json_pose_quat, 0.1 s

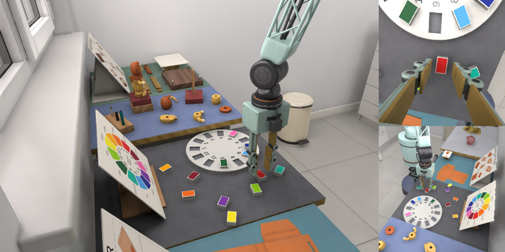R 422 -542 52, 0 0 -100, -99 -11 0, 48. Base. Camera 854 113 664, -24 -83 -50, -95 30 -6
{"arm": {"position": [0.422, -0.542, 0.052], "rotation": [0.000, -0.746, 0.666, 0.001], "gripper": 0.048}, "base": [0.000, 0.000, 0.000]}

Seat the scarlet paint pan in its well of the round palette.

{"arm": {"position": [0.422, -0.542, 0.044], "rotation": [0.001, -0.746, 0.666, 0.001]}}
